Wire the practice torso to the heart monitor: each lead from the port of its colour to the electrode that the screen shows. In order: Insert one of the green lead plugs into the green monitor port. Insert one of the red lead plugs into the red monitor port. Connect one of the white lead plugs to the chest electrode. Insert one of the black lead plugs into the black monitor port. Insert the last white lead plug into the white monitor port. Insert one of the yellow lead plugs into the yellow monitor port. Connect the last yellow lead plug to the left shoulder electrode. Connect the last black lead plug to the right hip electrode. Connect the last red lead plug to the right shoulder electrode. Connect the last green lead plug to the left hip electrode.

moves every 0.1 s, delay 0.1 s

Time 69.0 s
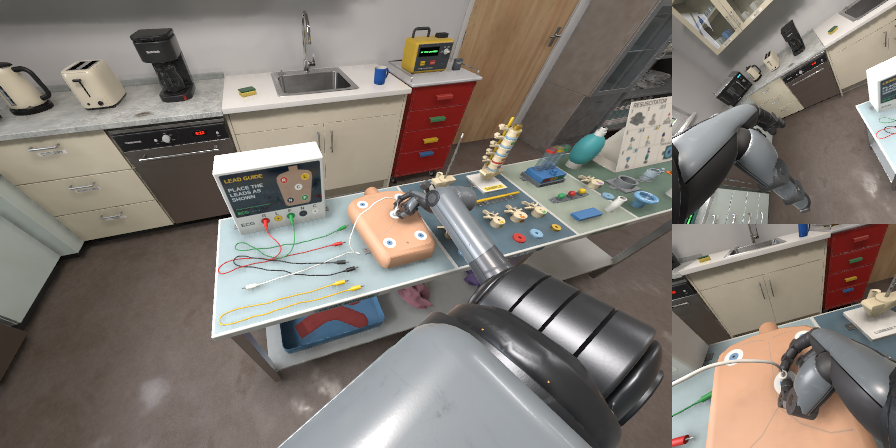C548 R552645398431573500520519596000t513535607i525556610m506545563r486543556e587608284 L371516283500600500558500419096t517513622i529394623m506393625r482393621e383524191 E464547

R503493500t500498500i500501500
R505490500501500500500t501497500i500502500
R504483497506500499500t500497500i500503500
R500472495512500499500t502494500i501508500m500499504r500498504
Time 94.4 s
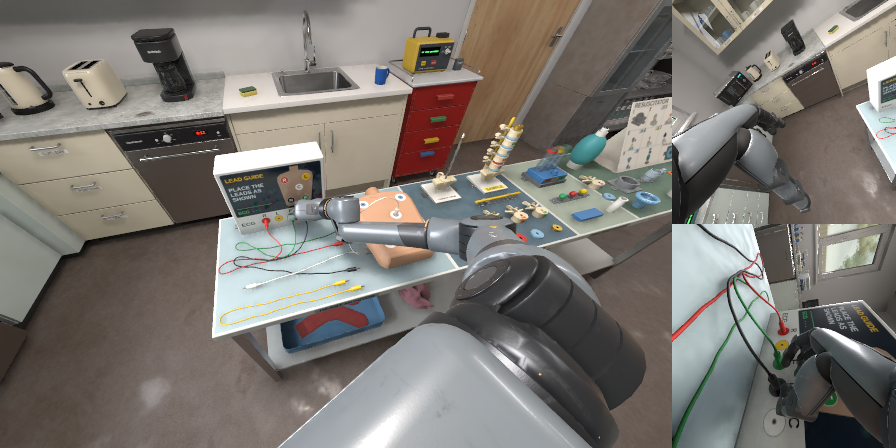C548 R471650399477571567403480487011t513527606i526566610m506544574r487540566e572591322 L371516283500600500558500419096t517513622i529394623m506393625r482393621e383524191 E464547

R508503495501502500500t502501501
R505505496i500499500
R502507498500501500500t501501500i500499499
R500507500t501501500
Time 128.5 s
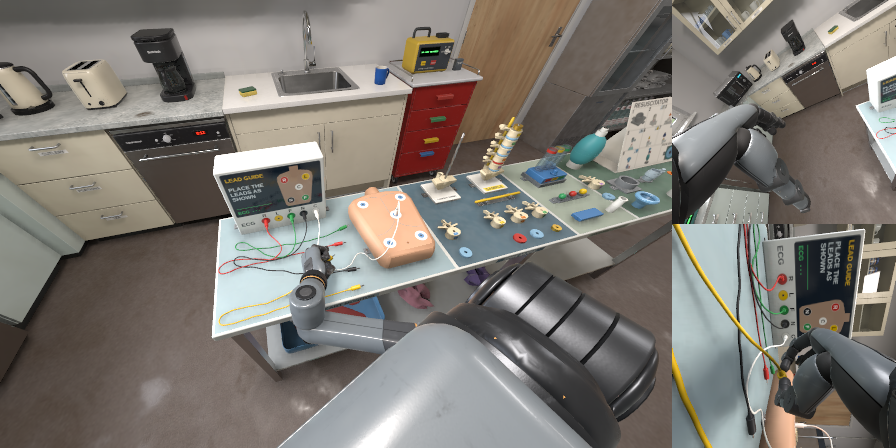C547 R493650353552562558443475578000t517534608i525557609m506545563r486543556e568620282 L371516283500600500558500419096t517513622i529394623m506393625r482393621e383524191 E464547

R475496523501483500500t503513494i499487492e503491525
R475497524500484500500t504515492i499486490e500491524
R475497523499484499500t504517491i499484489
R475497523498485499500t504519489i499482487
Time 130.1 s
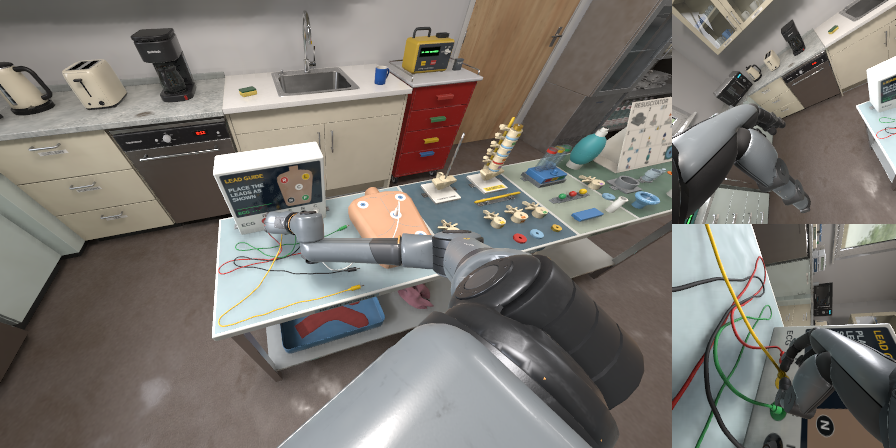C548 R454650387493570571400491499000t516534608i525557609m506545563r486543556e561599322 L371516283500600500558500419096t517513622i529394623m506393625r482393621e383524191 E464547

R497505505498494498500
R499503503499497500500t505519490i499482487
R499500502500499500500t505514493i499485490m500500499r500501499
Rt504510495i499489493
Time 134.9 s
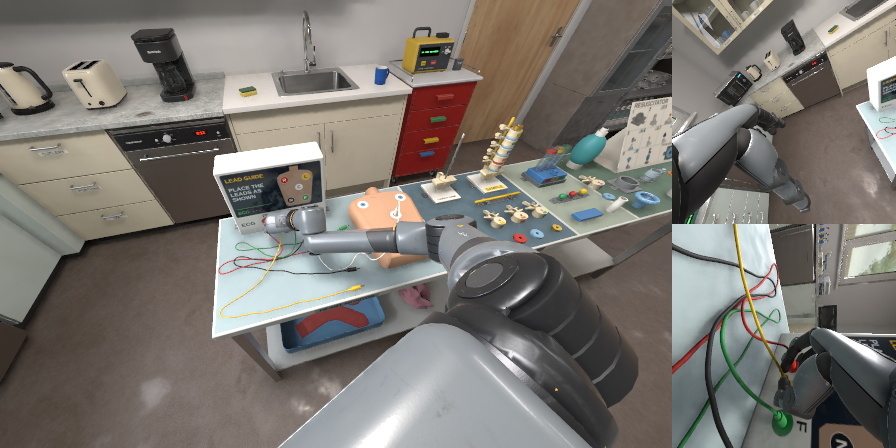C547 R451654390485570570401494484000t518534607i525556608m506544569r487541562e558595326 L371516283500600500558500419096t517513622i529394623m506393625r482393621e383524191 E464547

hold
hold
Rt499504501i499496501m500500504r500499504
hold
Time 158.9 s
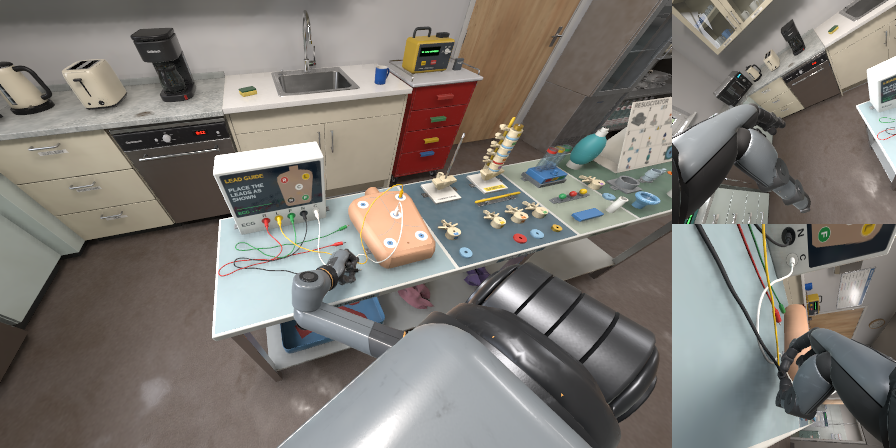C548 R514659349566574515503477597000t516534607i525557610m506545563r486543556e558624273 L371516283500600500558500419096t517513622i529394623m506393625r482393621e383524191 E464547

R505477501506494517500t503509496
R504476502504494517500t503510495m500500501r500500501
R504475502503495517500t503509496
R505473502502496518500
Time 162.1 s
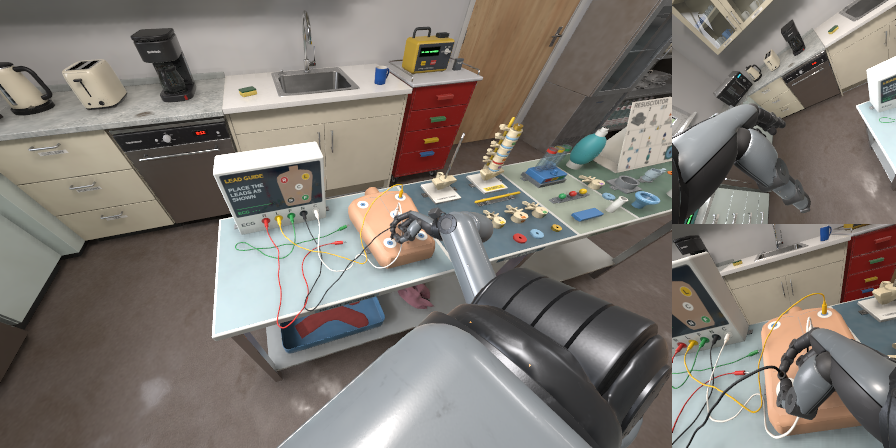C548 R543638366428569495508515599000t514534608i525556610m506545562r486543556e575618255 L371516283500600500558500419096t517513622i529394623m506393625r482393621e383524191 E464547

hold
R499500500498500501500
R499502500496499501500
R499504500494499501500
R498504500493500501500
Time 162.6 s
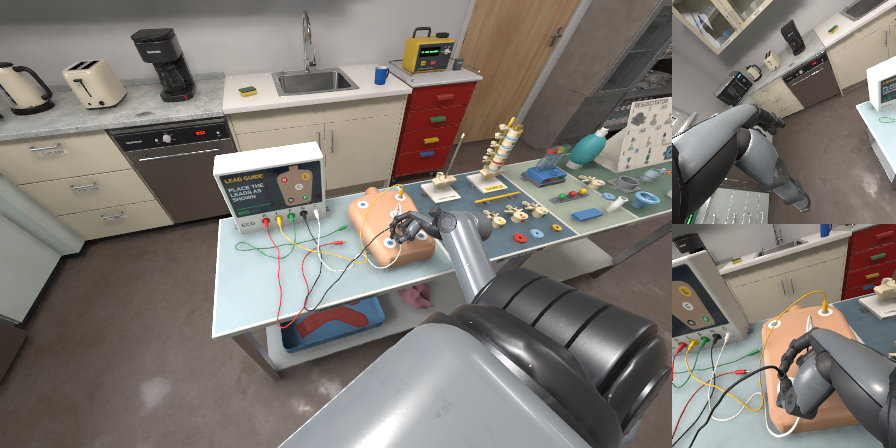C547 R543639366427568493507518598000t514534608i525556610m506545563r486543556e576618256 L371516283500600500558500419096t517513622i529394623m506393625r482393621e383524191 E464547

R498503500495500501500
R499505499498500500500
R500506499
R500505500
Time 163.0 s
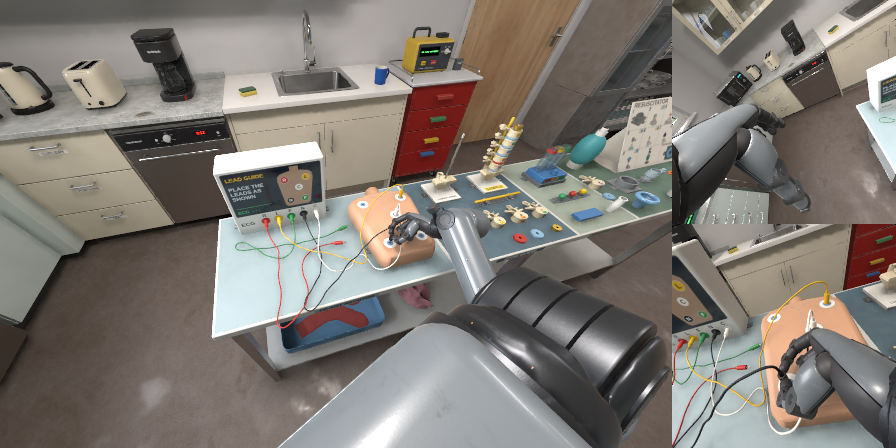C548 R542641366427567488507525597000t514534608i525556610m506545563r486543556e576617258 L371516283500600500558500419096t517513622i529394623m506393625r482393621e383524191 E464547

R500504500
R500504500
R500504499t504512495i499487492
Rt505514493i499485490
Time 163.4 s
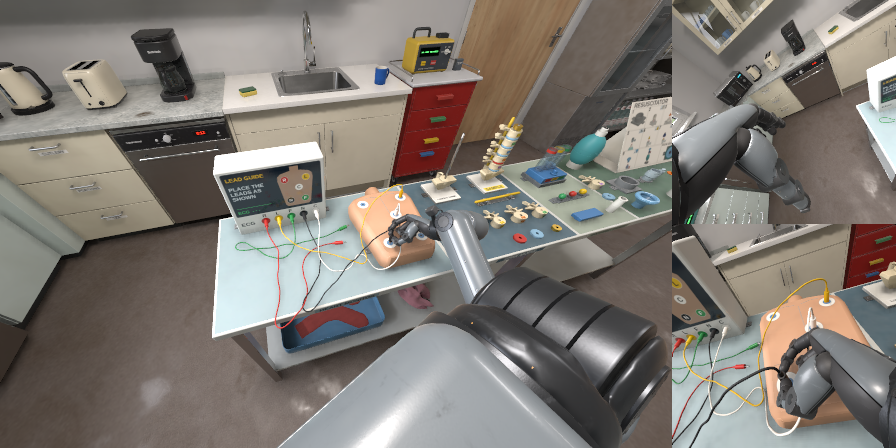C547 R542642366427567488507525597000t514534607i525556610m506545563r486543556e576618258 L371516283500600500558500419096t517513622i529394623m506393625r482393621e383524191 E464547

Rt505516492i499484489
Rt506518491i499482487
Rt506520489i499480485
Rt506522488i498479484
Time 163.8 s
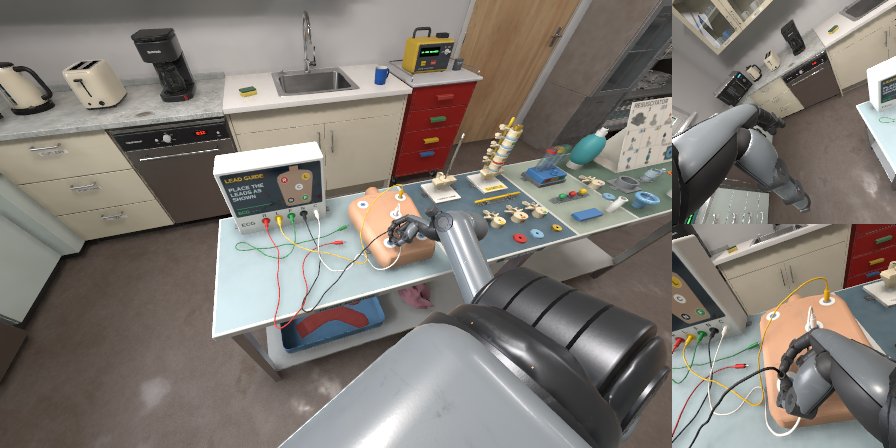C547 R542642366427567488507525597000t514534607i525556610m506545563r486543556e576618258 L371516283500600500558500419096t517513622i529394623m506393625r482393621e383524191 E464547

hold
R500503500t507523487i498478482
R501504500
R501505500500500499500i498478482
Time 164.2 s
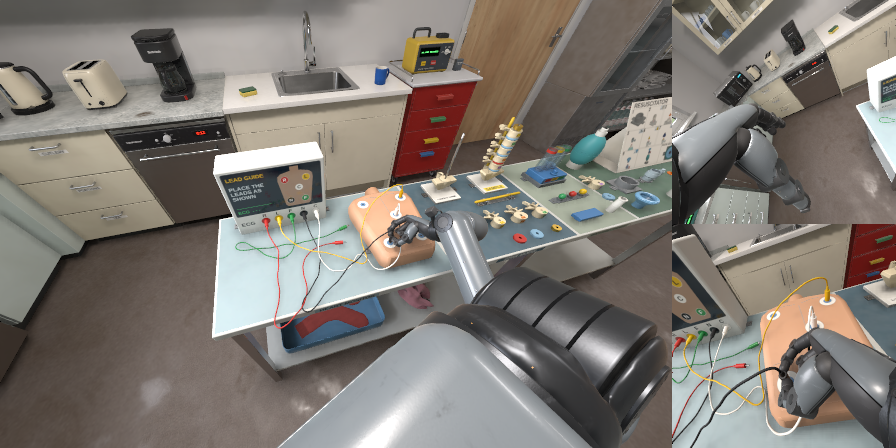C547 R542643366427567488507525597000t513535607i525556610m506545563r486543556e576618258 L371516283500600500558500419096t517513622i529394623m506393625r482393621e383524191 E464547

R502506501500500498500
R501505501500500498500
R501506501499500498500
R502506501499500498500
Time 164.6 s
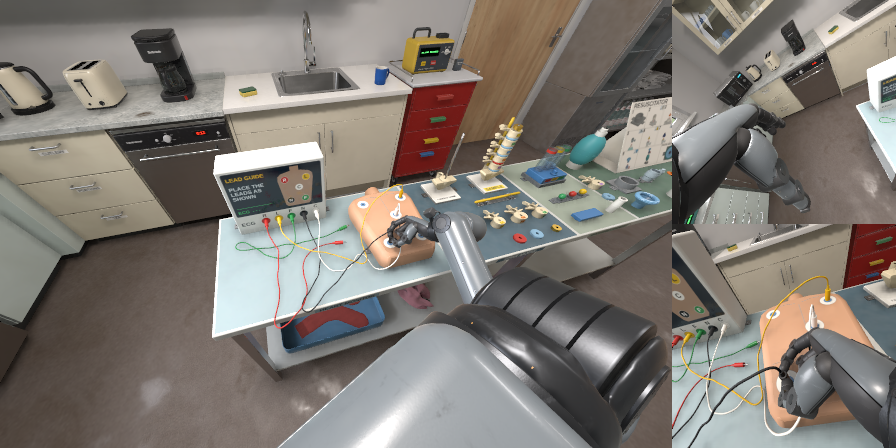C547 R542644366428568488507524597000t513535607i525556610m506545563r486543556e576618259 L371516283500600500558500419096t517513622i529394623m506393625r482393621e383524192 E464547

hold
hold
hold
R501501501t507521488i498479484
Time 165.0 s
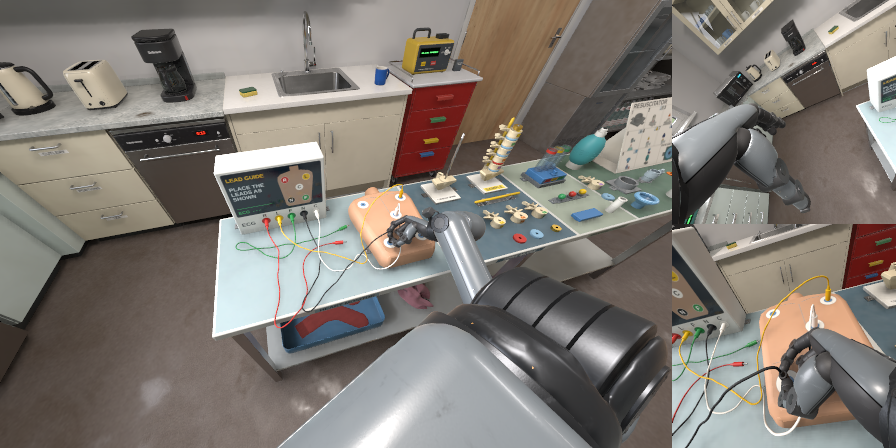C547 R542644367429569488507524597000t513535607i525556610m506545563r486543556e576618259 L371516283500600500558500419096t517513622i529394623m506393625r482393621e384524192 E464547

R501501500t507517492i499482488m500500499r500500499
R500500500t506513494i499486491
Rt505509496i499490493
R500499500t505507497i499491494
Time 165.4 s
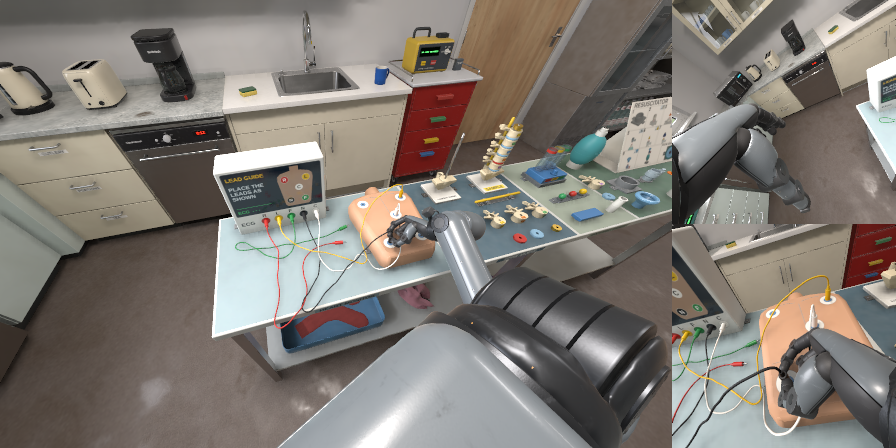C548 R542644366429569487507525597000t513535607i525555611m506545563r486543556e576618259 L371516283500600500558500419096t517513622i529394623m506393625r482393621e383524191 E464547

R499499500t505505498i500493496m500500501
Rt504503499i500495497m500499502r500499502
R499499500m500499504r500499503
R499498500501500500500m500499504r500499504
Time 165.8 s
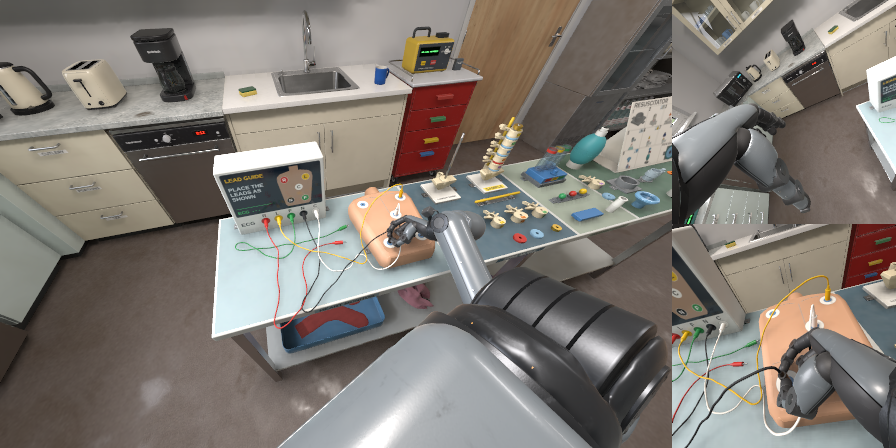C548 R542644366429569487507525597000t514534608i525556611m506545563r486543556e576618258 L371516283500600500558500419096t517513622i529394623m506393625r482393621e383524191 E464547

R499497500m500500503
R499494500502500499500m500500502r500499502
R499492499t503503499m500500502r500499502
R499492499502500499500m500500502
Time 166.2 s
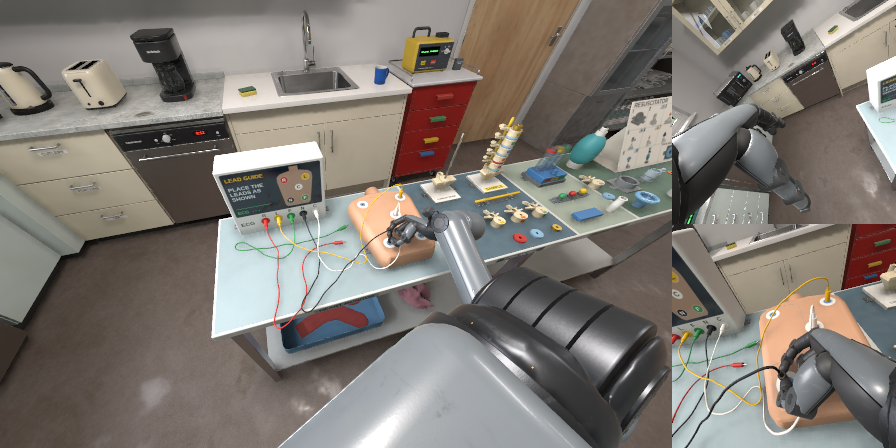C548 R541643366429570488508524597000t515534608i525556611m506544567r487541560e576618258 L371516283500600500558500419096t517513622i529394623m506393625r482393621e383524191 E464547

R500494499i500496497m500500502r500500502
R500496500m500500502
R501499501i500496498
Rm500500501r500500501
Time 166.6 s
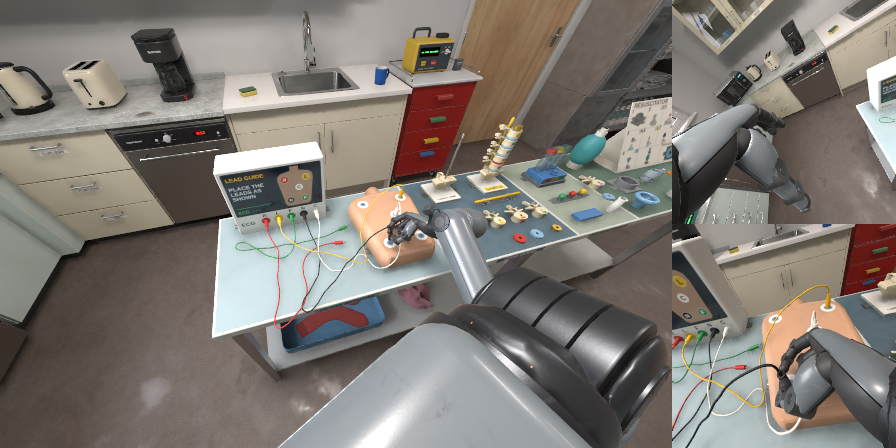C547 R541640366430571490508522597000t516533608i525556610m506544570r487541562e576617258 L371516283500600500558500419096t517513622i529394623m506393625r482393621e383524191 E464547

hold
Rm500500501
Rt502504499i500495497
R500504500t502506498i500493496m500500499r500500499
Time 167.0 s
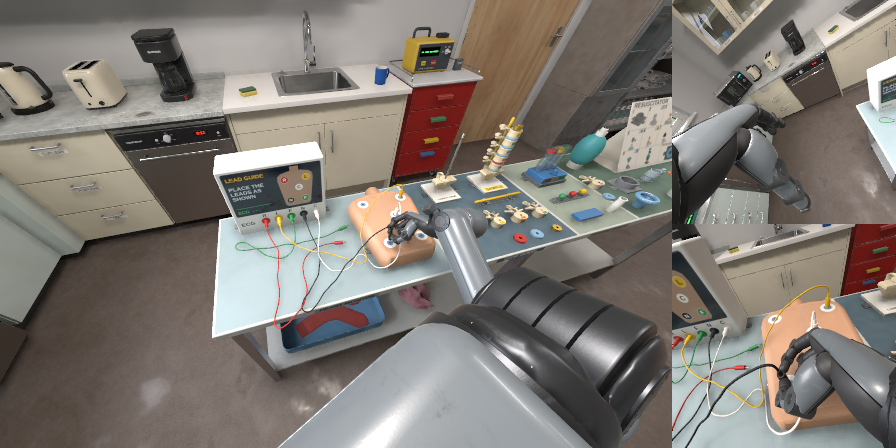C547 R541640366430571490508522597000t516533608i525556611m506544571r487541563e576617258 L371516283500600500558500419096t517513622i529394623m506393625r482393621e383524191 E464547

R501507499m500500497r500500497
R501508499
R500507500m500500497r500500497
R500509500t502507497m500500497r500501498
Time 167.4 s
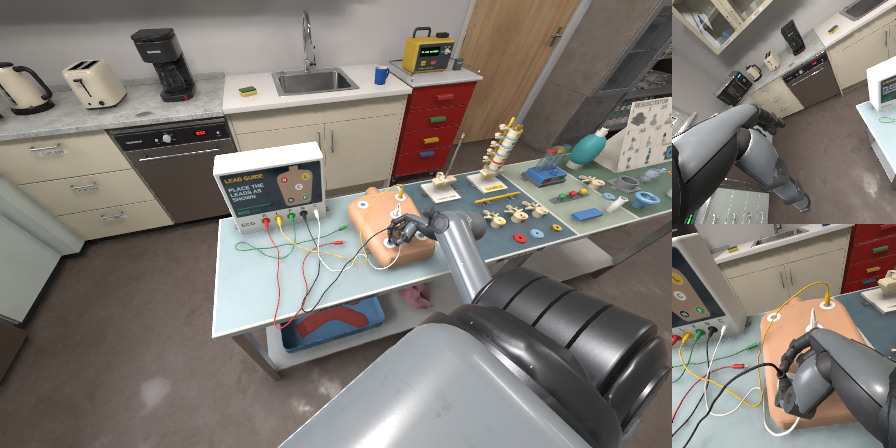C547 R542642366430571490508522597000t517533608i525556610m506544569r487541560e576618258 L371516283500600500558500419096t517513622i529394623m506393625r482393621e383524191 E464547

R500510500t501508497i499492495m500500497r500501498
R501510500t501509497i499491495m500500497r500501498
R501508500t502510496i499490494m500501498r500501498
R501508499t502511495i499489494
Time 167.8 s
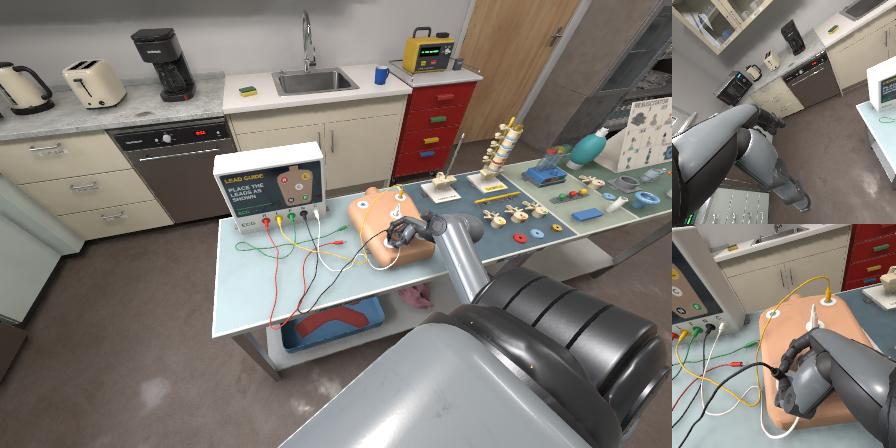C548 R542645366430571490508522597000t516533608i525556610m506544565r487542558e575618257 L371516283500600500558500419096t517513622i529394623m506393625r482393621e383524191 E464547

R500508499t502512494i499488493m500501499
R500508499
Rt503512495
R501508499499501501500
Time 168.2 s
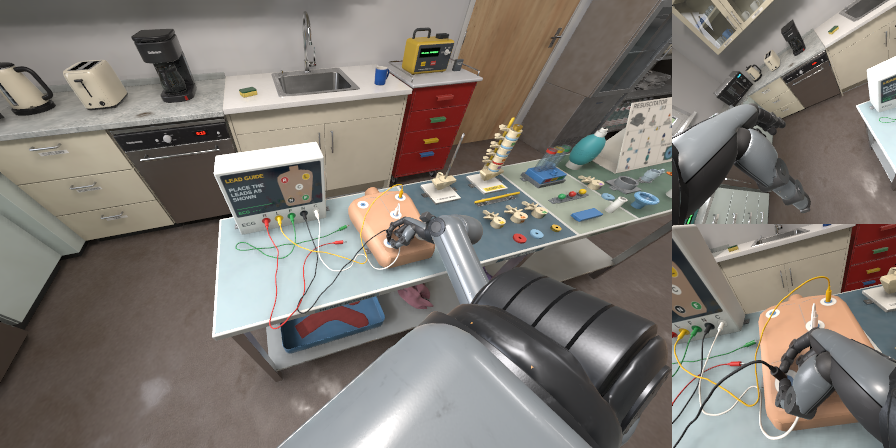C547 R542646367431571491508520598000t515533608i525555610m506545564r486543556e575618258 L371516283500600500558500419096t517513622i529394623m506393625r482393621e383524192 E464547

hold
R501507498
hold
hold
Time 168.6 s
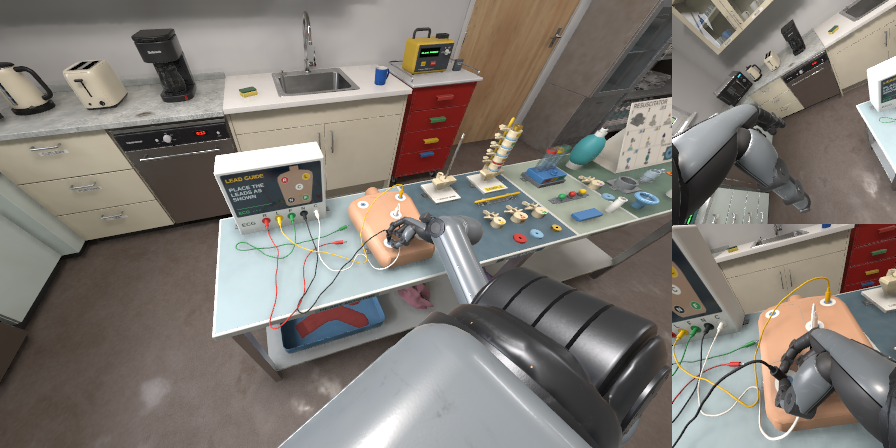C547 R542646367431572491508520598000t516533608i525555610m506545563r486543556e575618257 L371516283500600500558500419096t517513622i529394623m506393625r482393621e384524192 E464547

hold
hold
hold
R500501500499500501500t502510496i499491495
R500502500498500501500t502508497i499492496
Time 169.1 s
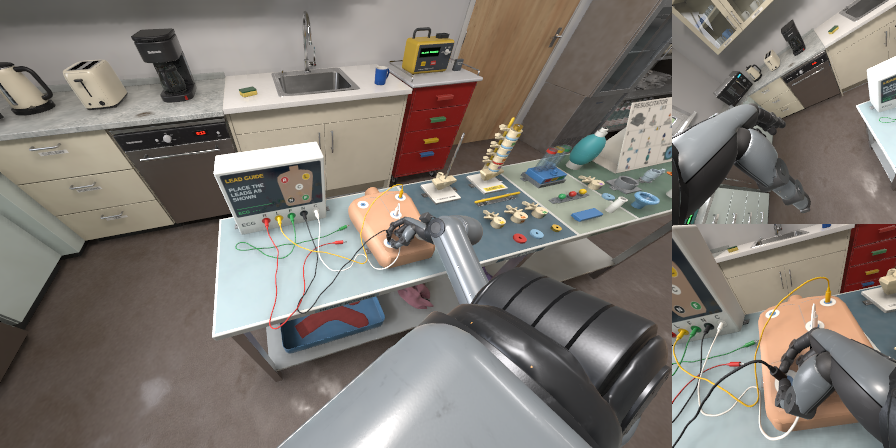C547 R542646367431572491508520598000t516533608i525555610m506545563r486543556e575618257 L371516283500600500558500419096t517513622i529394623m506393625r482393621e383524192 E464547

R500501500t502507497i499493496
R501500500t502506498i499494497m500500501r500500501
R500500500t502505498i500495497m500499502r500500502
R500500500m500499503r500499503
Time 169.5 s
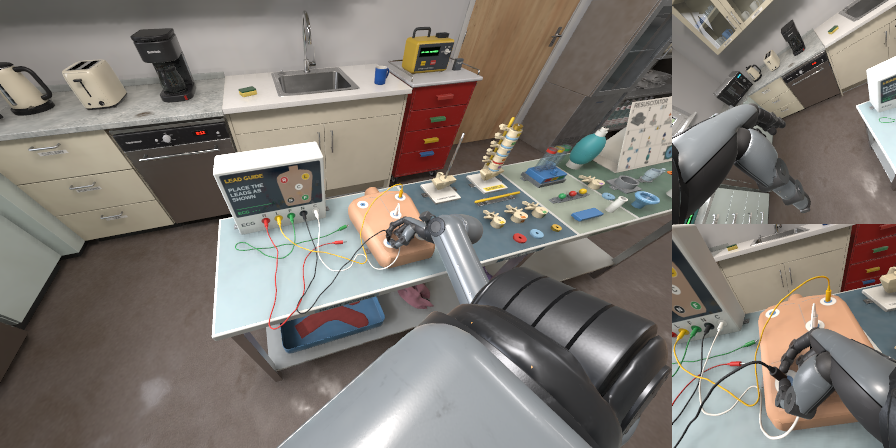C547 R541645367430571490508521597000t516533609i525555611m506545564r486543557e575618257 L371516283500600500558500419096t517513622i529394623m506393625r482393621e383524191 E464547

Rt502504498i500496497m500499503r500499503
R500500500m500500503r500499503
R500499500m500500503r500500503
R500497500
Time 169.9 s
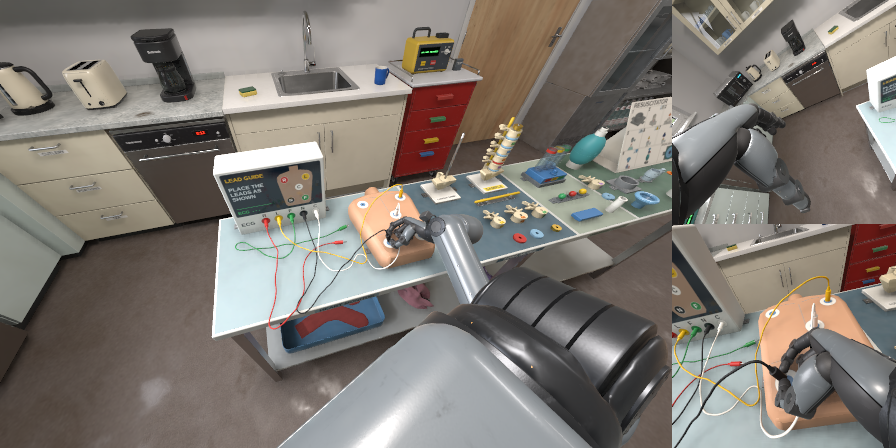C547 R541645367430571490508521597000t516533608i525556610m506544567r487541560e575618257 L371516283500600500558500419096t517513622i529394623m506393625r482393621e383524191 E464547

R500493501i500496498m500500502r500500502
R500489500
R500488500m500500502r500499501
R500490500
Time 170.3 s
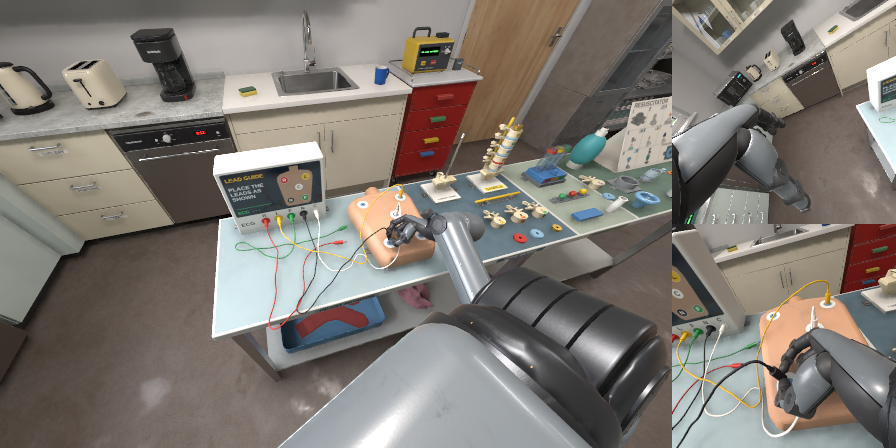C548 R541642366430571490508521597000t516533608i525556610m506544570r487541562e576618257 L371516283500600500558500419096t517513622i529394623m506393625r482393621e383524191 E464547

R500494500r500500501
R500498500
hold
hold
hold
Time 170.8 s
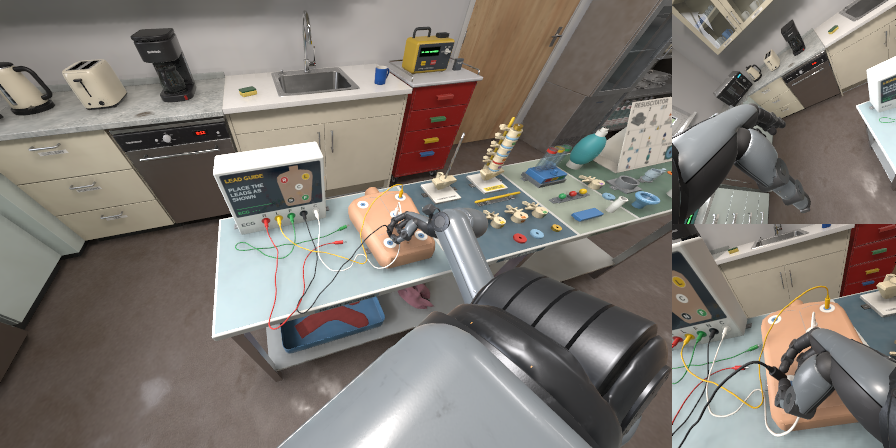C548 R541640366430571490508521597000t516533608i525556610m506544571r487541563e576617258 L371516283500600500558500419096t517513622i529394623m506393625r482393621e383524191 E464547

R500503500t502506498i500494497m500500499r500500499
R501506500m500500497r500500497
R502508500t502507497i500493496
R501507500m500500497r500500497
R500507500m500500497r500501498
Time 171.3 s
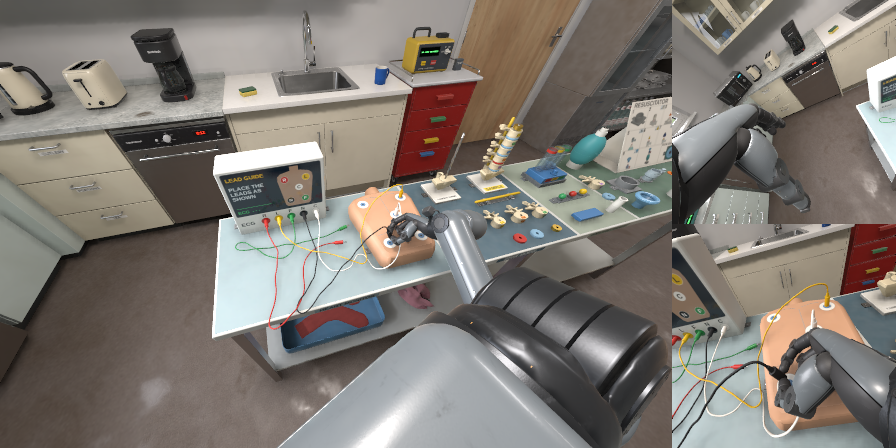C547 R542642367430571490508521597000t516533608i525556610m506544569r487541561e576617258 L371516283500600500558500419096t517513622i529394623m506393625r482393621e383524191 E464547

R500507500m500500497r500501498
R500507500
R500507500
R500507500
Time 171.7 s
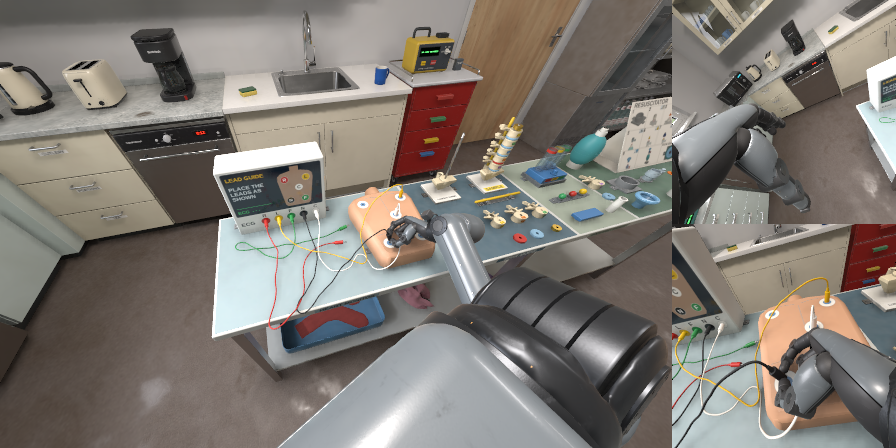C547 R542645367430571490508521597000t516533608i525556610m506544566r487542558e576618257 L371516283500600500558500419096t517513622i529394623m506393625r482393621e383524191 E464547

R501508499m500501499r500501499
R501509499t501508496i499492495r500501499
Rt501509496i499491495m500501499
Rt502510495i499490494m500500499
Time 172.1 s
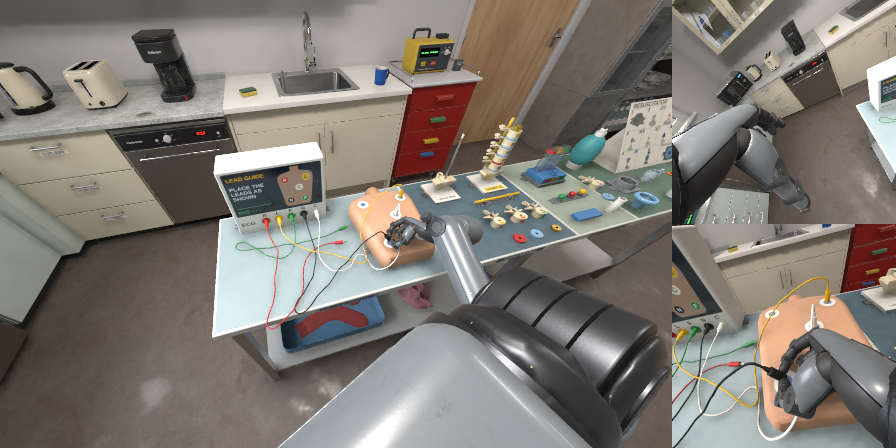C547 R542646367431572491508520598000t517533608i525556610m506545565r487542557e576618258 L371516283500600500558500419096t517513622i529394623m506393625r482393621e384524192 E464547

Rt502511495
R501501501500500500500t502512495i499489493
R501501501499500501500t501510496i499491495r500501500
R500502500498501503500t501508497i499492496
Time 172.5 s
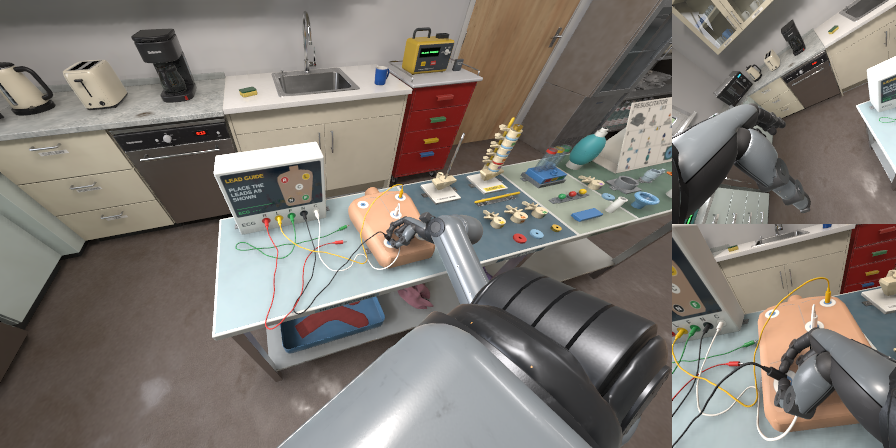C547 R542646367432573491508519598000t517533608i525555610m506545564r486542557e576618258 L371516283500600500558500419096t517513622i529394623m506393625r482393621e383524192 E464547

Rt502506497i500494496
R499501498i500494497m500500501r500500501
R499500498t502505498i500495497m500500502r500499502
Rm500499503r500499503
